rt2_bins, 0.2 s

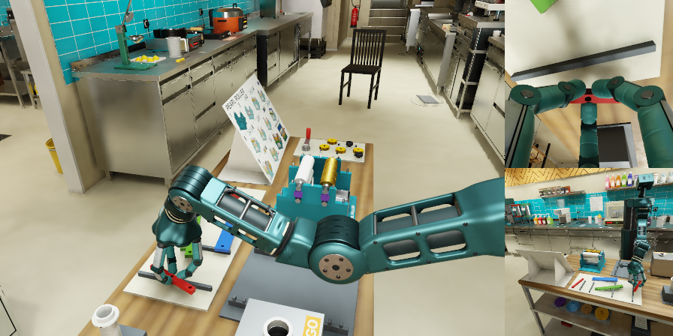R 643 -281 56, 17 9 -98, -31 95 3, 13, tips 0 -13 150, 11 6 150, -16 9 152. Base. Camera 554 308 603, -13 -88 -47, -99 16 -3

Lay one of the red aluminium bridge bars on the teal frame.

0 123 114 139 153 103 76 255 128 128 128 128 128 128 128 128 128 128 128 128
